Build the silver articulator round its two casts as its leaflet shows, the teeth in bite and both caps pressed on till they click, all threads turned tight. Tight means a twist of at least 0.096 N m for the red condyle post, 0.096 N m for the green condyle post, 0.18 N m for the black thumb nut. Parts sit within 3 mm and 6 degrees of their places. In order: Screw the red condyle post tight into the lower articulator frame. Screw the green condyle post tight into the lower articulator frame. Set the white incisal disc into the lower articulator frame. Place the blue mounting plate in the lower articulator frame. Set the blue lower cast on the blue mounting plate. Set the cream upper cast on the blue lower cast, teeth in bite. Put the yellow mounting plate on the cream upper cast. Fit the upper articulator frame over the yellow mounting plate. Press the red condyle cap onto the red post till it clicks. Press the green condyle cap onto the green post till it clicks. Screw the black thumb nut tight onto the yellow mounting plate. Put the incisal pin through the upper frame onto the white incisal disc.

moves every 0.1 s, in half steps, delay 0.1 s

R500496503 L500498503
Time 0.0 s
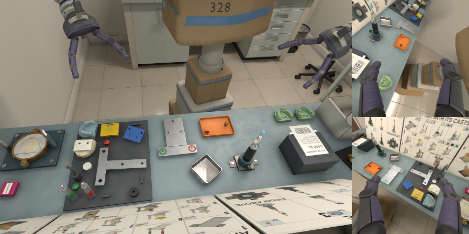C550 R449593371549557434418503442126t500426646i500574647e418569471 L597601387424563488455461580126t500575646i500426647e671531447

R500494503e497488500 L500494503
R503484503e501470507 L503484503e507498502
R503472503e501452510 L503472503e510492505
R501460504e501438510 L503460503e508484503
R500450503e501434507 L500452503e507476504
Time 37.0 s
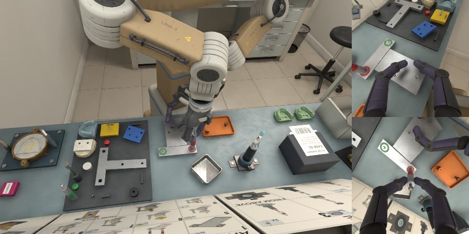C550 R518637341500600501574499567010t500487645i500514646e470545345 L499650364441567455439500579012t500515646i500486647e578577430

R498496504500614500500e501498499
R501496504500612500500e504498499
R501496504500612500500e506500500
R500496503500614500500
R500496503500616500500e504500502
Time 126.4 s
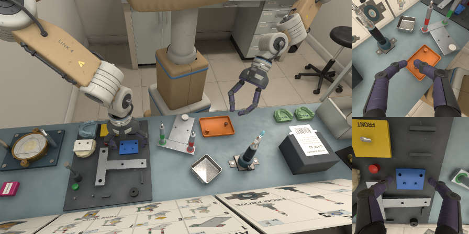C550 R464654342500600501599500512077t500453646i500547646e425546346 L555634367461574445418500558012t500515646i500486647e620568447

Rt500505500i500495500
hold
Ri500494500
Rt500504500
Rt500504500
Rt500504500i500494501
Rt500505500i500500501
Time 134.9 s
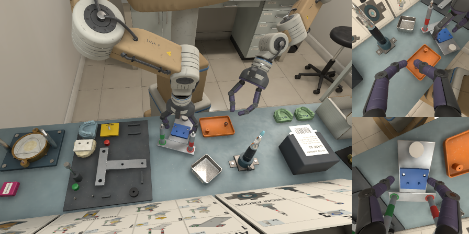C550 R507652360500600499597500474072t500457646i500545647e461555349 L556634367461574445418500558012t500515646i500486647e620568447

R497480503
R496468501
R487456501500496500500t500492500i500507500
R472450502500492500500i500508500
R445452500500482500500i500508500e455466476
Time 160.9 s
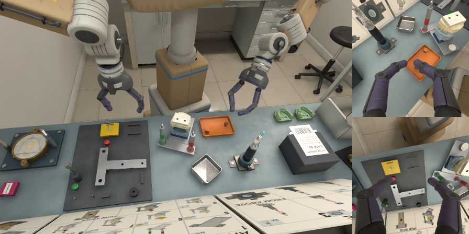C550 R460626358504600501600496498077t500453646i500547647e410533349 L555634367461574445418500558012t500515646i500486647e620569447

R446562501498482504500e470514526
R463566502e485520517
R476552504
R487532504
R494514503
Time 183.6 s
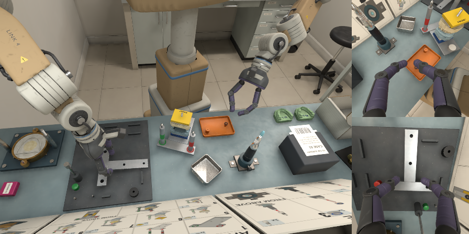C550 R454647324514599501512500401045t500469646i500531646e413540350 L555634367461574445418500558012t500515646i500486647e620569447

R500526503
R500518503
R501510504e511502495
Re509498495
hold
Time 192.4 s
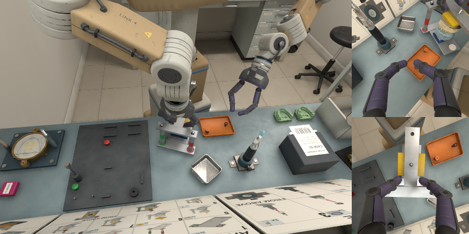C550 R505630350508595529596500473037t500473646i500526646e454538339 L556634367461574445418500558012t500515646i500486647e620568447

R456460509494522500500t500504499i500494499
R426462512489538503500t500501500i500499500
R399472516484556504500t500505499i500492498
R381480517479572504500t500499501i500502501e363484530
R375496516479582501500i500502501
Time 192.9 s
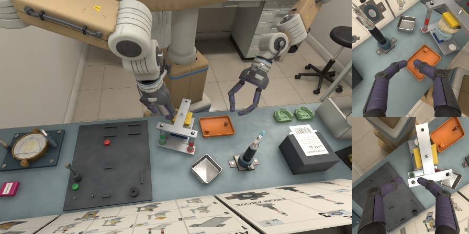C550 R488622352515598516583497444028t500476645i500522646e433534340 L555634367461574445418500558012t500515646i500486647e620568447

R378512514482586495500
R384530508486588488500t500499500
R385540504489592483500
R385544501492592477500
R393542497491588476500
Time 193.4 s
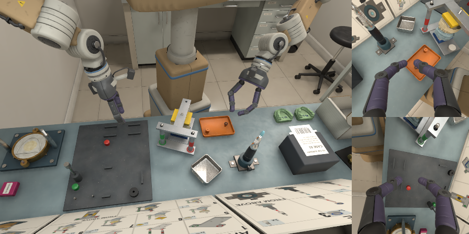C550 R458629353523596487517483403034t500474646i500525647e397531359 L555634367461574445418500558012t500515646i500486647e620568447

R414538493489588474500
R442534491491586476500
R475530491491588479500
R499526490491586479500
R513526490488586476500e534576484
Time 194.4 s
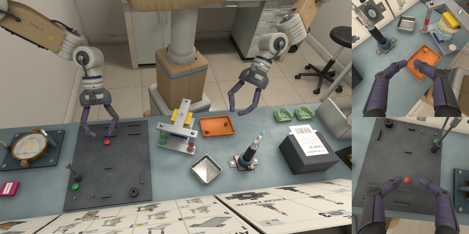C550 R443644347508582443402496482034t500474646i500525647e396550371 L555634367461574445418500558012t500515646i500486647e620568447

R510504499493514493500
hold
R504498502497500500500
R503498503
R503498503
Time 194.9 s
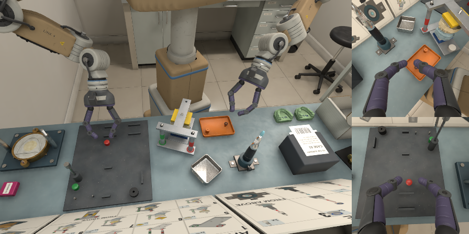C550 R444645346505579439400500492034t500474646i500525647e399556373 L555634367461574445418500558012t500515646i500486647e620568447

hold
R503502503
R503510503
R506520503
R506528503
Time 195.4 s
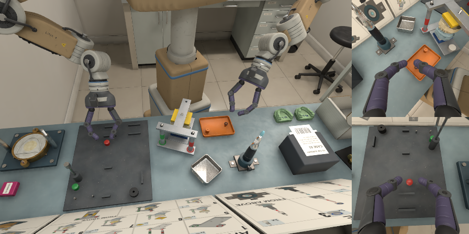C550 R445647346505579439400500492034t500474646i500525647e400557373 L555634367461574445418500558012t500515646i500486647e620568447

R504530504
R503526503
R501516501
R500508503
hold
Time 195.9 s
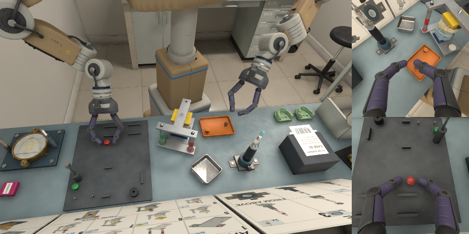C550 R445654346505579438400500492034t500474646i500525647e403561374 L555634367461574445418500558012t500515646i500486647e620568447

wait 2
Rt500505500i500495500
hold
Rt500505500i500494500
R503498503t500505500i500494499
Rt500505500i500494499
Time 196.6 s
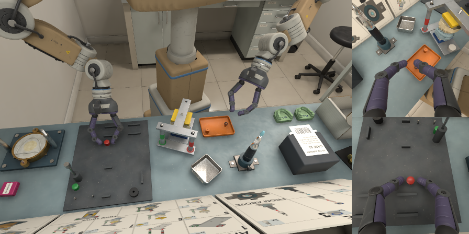C550 R445654346505579439400500492027t500479646i500523647e403561374 L555634367461574445418500558012t500515646i500486647e620568447

Rt500505500i500494499
Rt500505500i500495500
Rt500505500i500495500
Rt500503500i500499500
Rt500504498i500494498
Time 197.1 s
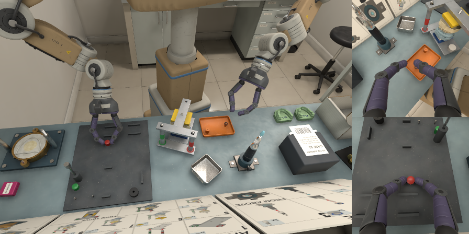C550 R445654347505579439400500492015t500485647i500516647e403561374 L555634367461574445418500558012t500515646i500486647e620568447

Rt500508496i500488495
Rt500511495i500484493
Rt500507497i500490496
Rt500504498i500494498
R500496503
R500490503
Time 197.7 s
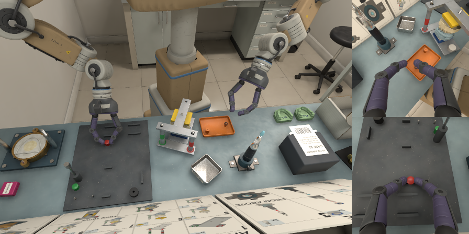C550 R445654346505579439400500492013t500485646i500515646e403561374 L555634367461574445418500558012t500515646i500486647e620568447

R500482503
R501474501
R501472501
R501476501
R501486501
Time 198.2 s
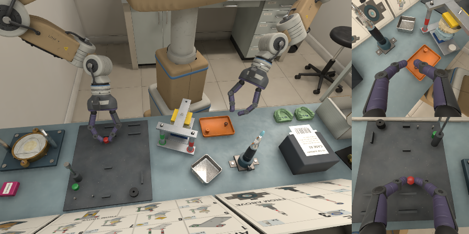C550 R445650347505579439400500492013t500485646i500515646e401559374 L555634367461574445418500558012t500515646i500486647e620568447

R500492503
R500496503
hold
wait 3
R503496503
hold
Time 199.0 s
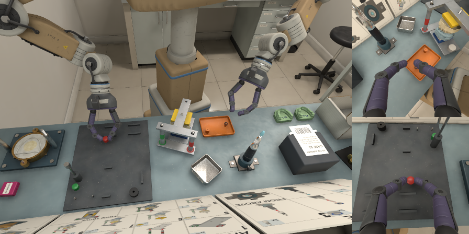C550 R445649346505579439400500492013t500485646i500515646e401559374 L555634367461574445418500558012t500515646i500486647e620568447

hold
hold
R507488502500492500500
R517476500503482503500
R531458498506464506500
R545440496506448506500
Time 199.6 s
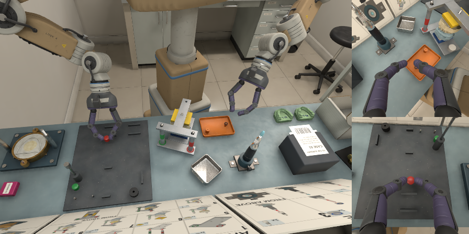C550 R447647346508579440401499486013t500485646i500515646e400557373 L555634367461574445418500558012t500515646i500486647e620568447

R562428493504434504500i500493497
R577428491500428503500t500506498i500491497
R591430491494426503500t500507498i500490496
R601436490490428501500t500508497i500488495
R609444490489430500500t500509497i500486495
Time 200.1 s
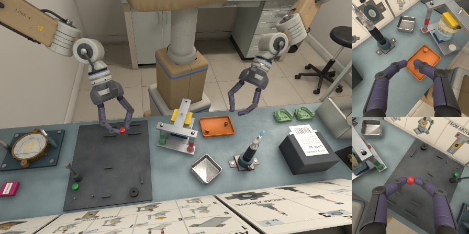C550 R465630344535581452424495436013t500486646i500515646e394541367 L555634367461574445418500558012t500515646i500486647e620568447

R612456490489436500500t500510496i500485494
R618470490493442501500e557506444
R622484492497448506500e581510429
R618494493504456507500
R610502495508464506500
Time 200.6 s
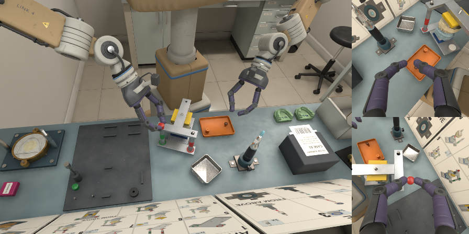C550 R495621341555578471469487406012t500486646i500515646e405540355 L555634367461574445418500558012t500515646i500486647e620569447

R591508500513476502500
R565512505514490495500
R535512508513502490500
R511510506510508490500
Rt500508497i500488495
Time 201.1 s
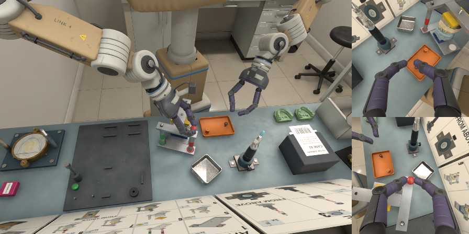C550 R516624341560579489485497401012t500486646i500515646e422544347 L556634367461574445418500558012t500515646i500486647e620569447

R500500503t500505498i500493497
Rt500504499i500494498
hold
Rt500505498i500492497
Rt500509496i500487495
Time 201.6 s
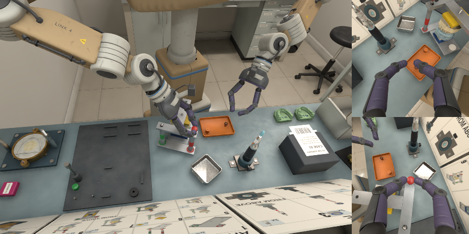C550 R516625341561578489483500402013t500485646i500515646e422545347 L555634367461574445418500558012t500515646i500486647e620569447

R498500504t500510496i500485494
R498502504t500510496
R498506504500502500500
R498510504
R498514504
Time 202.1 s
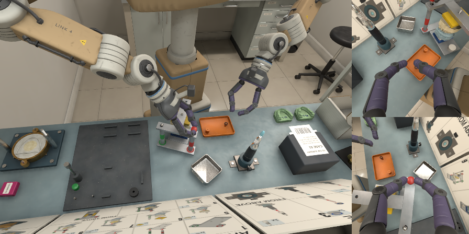C550 R516626341561578489482500402012t500486646i500515646e422546348 L555634367461574445418500558012t500515646i500486647e620569447

R500514503
R500514503
R498512504t500512495i500481492
R498512504t500514494i500478490
Rt500516492i500475488
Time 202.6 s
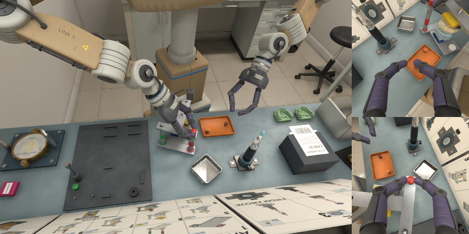C550 R516629341562578488482499402012t500486645i500515646e422548348 L555634367461574445418500558012t500515646i500486647e620568447

Rt500519491i500473486
Rt500521490i500470485
Rt500522489i500469483
Rt500520490i500471485
R498504504t500517492i500475488
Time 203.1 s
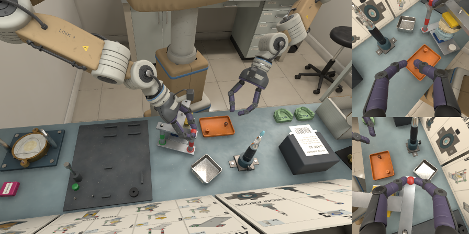C550 R516629341562578488482499402011t500487645i500514645e422548349 L555634367461574445418500558012t500515646i500486647e620568447

R498500504t500515494i500478491
R498494504t500514494i500480492
R498492504t500513495i500482493
R498492504t500512495
Rt500507498i500488496
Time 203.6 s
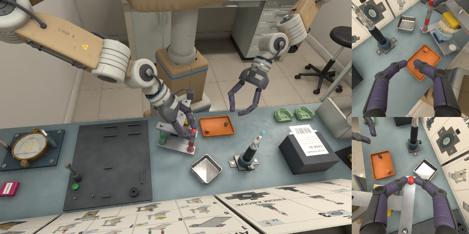C550 R516629341561578488482500402012t500487645i500515646e422548348 L555634367461574445418500558012t500515646i500486647e620569447

Rt500505498i500490496
Rt500507497i500488495
Rt500506498i500490497
Rt500502499i500497499
Rt500499500i500501500
Rt500497500i500503500
Rt500495500i500504500
Rt500494500i500505500
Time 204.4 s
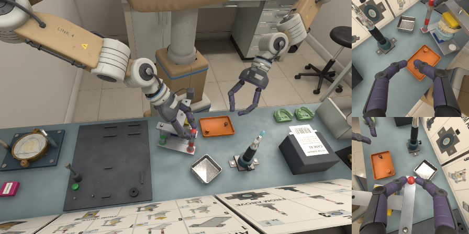C550 R516628341561578488482500402017t500485646i500518647e422547348 L555634367461574445418500558012t500515646i500486647e620569447

Ri500503500
Ri500501500
hold
R500494503
R500490503
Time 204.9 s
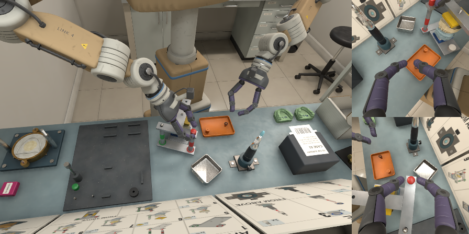C550 R515628341561578488482500402026t500479646i500522647e422547348 L555634367461574445418500558012t500515646i500486647e620569447

R501484501496498501500
R500476500491494503500t500496500i500503500
R496470496481484507500e502476487
R495466491469474510500i500503500
R492464486451460516500
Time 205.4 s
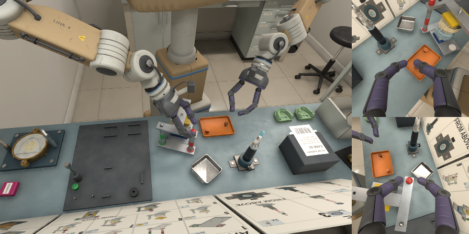C550 R515623340560579485490489401032t500475646i500524647e421545347 L555634367461574445418500558012t500515646i500486647e620569447

R489466483441450522500t500499500
R485466478431442529500
R486466477430440533500
R485466476428438538500e515472486
R484466474430436542500e515472486
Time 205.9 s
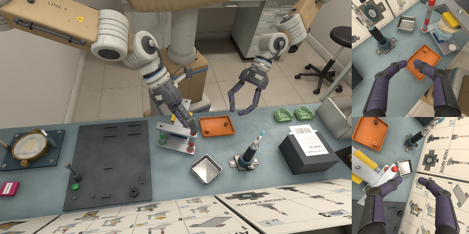C550 R512615334553579468541443429034t500474646i500525647e422539345 L555634367461574445418500558012t500515646i500486647e620569447

R478468468434436543500e506470489
R470470460436436546500e497470494
R455472446442436549500e479466501
R444476435446434551500e463462507
R433478426452432551500
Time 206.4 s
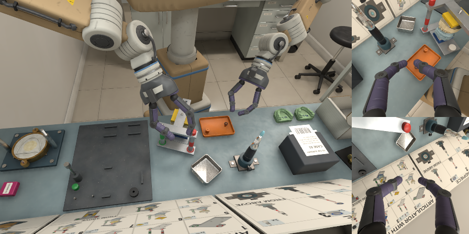C550 R503607322545575452586450501034t500474646i500525647e421530343 L556634367461574445418500558012t500515646i500486647e620568447

R426478419453430552500
R422480417456432553500
R422478414455432554500
R423478416458432554500
R422480420457432557500e477474514
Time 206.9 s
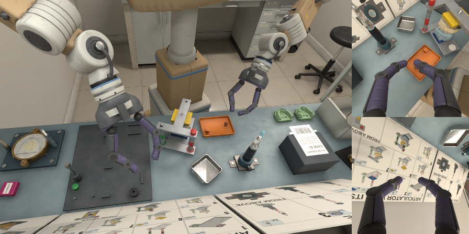C550 R483602300541575448575505566034t500474646i500525647e407522349 L555634367461574445418500558012t500515646i500486647e620568447

R417484435462434558500
R409486451464432561500
R400494476470434567500
R397500499476436567500
R393508518481438570500
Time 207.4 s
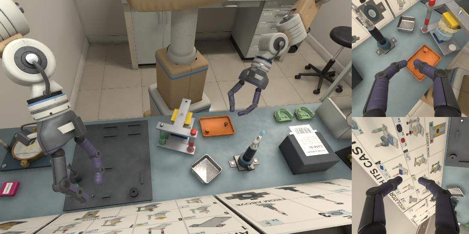C550 R459600287531578446510554584034t500474646i500525647e400517354 L555634367461574445418500558012t500515646i500486647e620568447

R394516531484438570500
R410532539487442568500e475514529
R428548538488444566500
R451568541488446563500
R471580539489450558500e516526485
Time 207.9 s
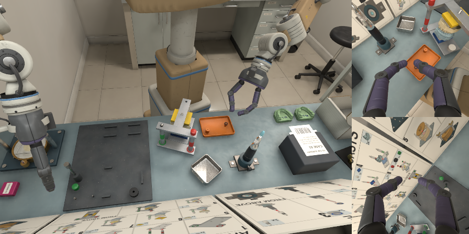C550 R435609294510584447436546561034t500474646i500525647e392519362 L555634367461574445418500558012t500515646i500486647e620569447

R486592541490454556500e528542474
R492600541490456553500e538556470
R496598540492462546500e543560470
R496586537495468538500e542560477
R498570532496478528500e534556487
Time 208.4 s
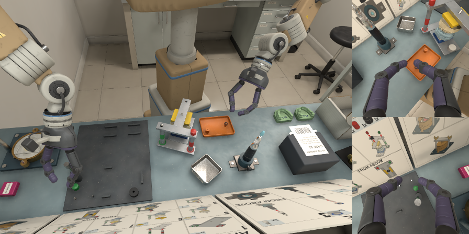C550 R431634303493581441405511527034t500474646i500525647e399530357 L555634367461574445418500558012t500515646i500486647e620568447

R499554525498486518500
R500534517498492510500
R501518510
R501506507
hold
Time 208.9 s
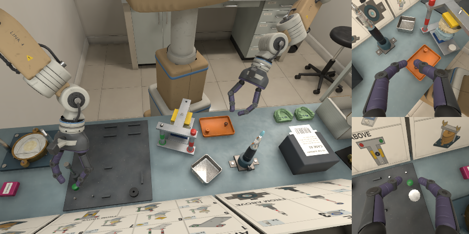C550 R430645308489579439402500518034t500474646i500525647e405539354 L555634367461574445418500558012t500515646i500486647e620569447

hold
hold
R501502501
R501508501
R503520503
R501528504
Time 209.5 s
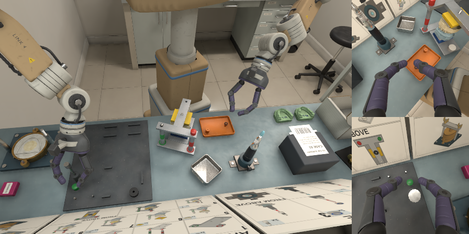C550 R430647307489579439402500518034t500474646i500525647e406540354 L555634367461574445418500558012t500515646i500486647e620569447

R500528503
R500524503
R501516504
R500508503
R500502503
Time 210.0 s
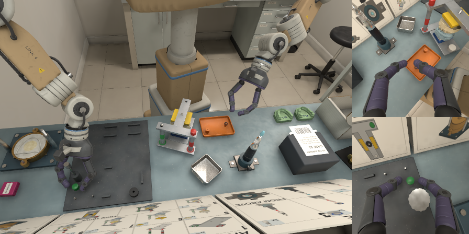C550 R430654308489579439402500518034t500474646i500525647e410545354 L555634367461574445418500558012t500515646i500486647e620569447

hold
Rt500505500i500495500
hold
Rt500505500i500494500
Rt500505500i500494500
R504498502t500505500i500493499
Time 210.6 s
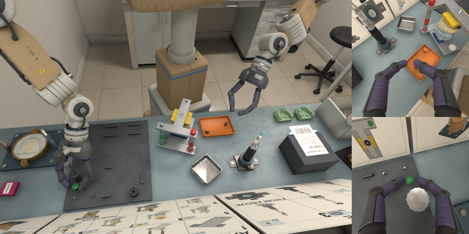C550 R430654308489579439402500518027t500479646i500523647e411546354 L555634367461574445418500558012t500515646i500486647e620569447

Rt500505500i500493499
Rt500505500i500493499
Rt500505500i500494499
Rt500505500i500494500
Rt500502499i500495499
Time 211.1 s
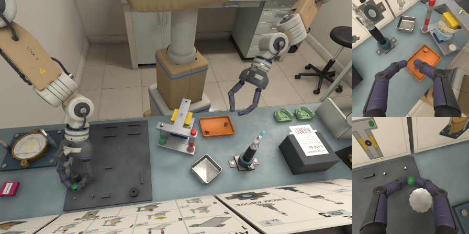C550 R430654308489579439402500518015t500486646i500517647e411546354 L555634367461574445418500558012t500515646i500486647e620569447

Rt500506497i500489496
Rt500510495i500484493
Rt500511495i500484493
Rt500512495i500483493
R500496503
R500492503t500511496
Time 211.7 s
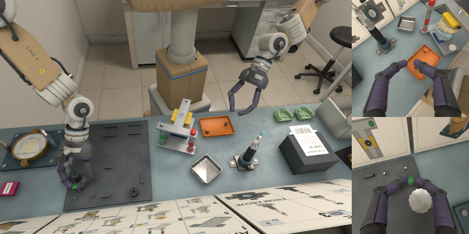C550 R430654307489579439402500518012t500487646i500516646e411546354 L555634367461574445418500558012t500515646i500486647e620569447

R500486503t500509497i500486495
R501476501t500506498i500491497
R503472503t500505498i500493498
R501474501
R500480503
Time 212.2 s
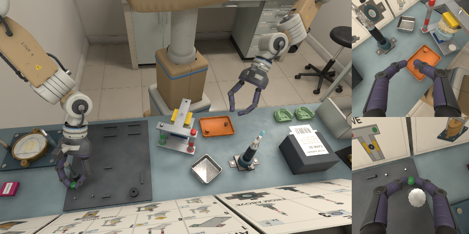C550 R430651308489579439402500518013t500487646i500516647e409543354 L555634367461574445418500558012t500515646i500486647e620569447

Ri500492497
hold
R501496501
hold
R501494501
R500488500501502499500
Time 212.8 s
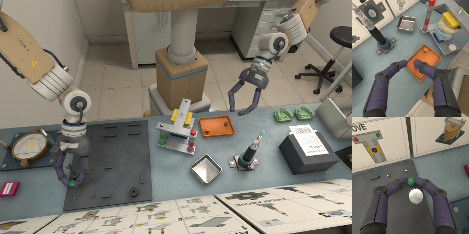C550 R430649308489579439402500518013t500487646i500516647e407542354 L555634367461574445418500558012t500515646i500486647e620569447

R500476497503504497500
R500458494506508494500
R500438489507512493500
R500418483512516492500t500506498i500491497
R502406482513522488500t500507497i500489496
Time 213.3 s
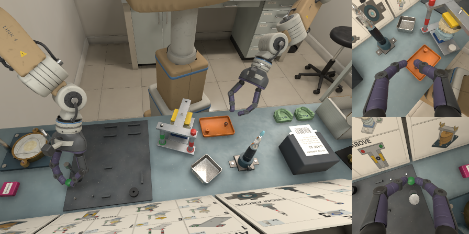C550 R430641306489581443403503523013t500487646i500516647e403536355 L555634367461574445418500558012t500515646i500486647e620569447

R507404485512530481500t500508497i500488496
R513418493511540473500t500509496i500486494
R521438505507552463500t500510496i500485494
R529460516503560456500t500511495i500483493
R536478526500568448500
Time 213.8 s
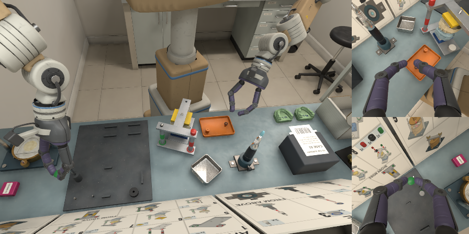C550 R433620303492588453417520552012t500487646i500516647e398526357 L555634367461574445418500558012t500515646i500486647e620569447

R543488534502578441500
R543494537503580439500
R543496537506578439500
R546494537509580437500
R543494537513580438500
